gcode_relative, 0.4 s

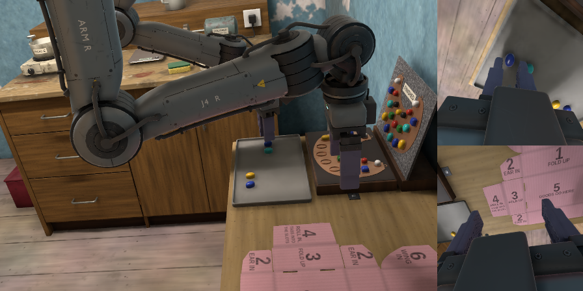R 358 -173 201, 0 0 -100, 0 -100 0, 94. L 228 260 41, 0 0 -100, 34 -94 0, 24. Base. Camera 247 -813 609, -13 87 -48, 99 7 -13

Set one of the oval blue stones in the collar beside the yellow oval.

T2 G91 G1 X-0.4 Y0.4 Z-2.5 A0.0 B0.0 C0.3 S24.0
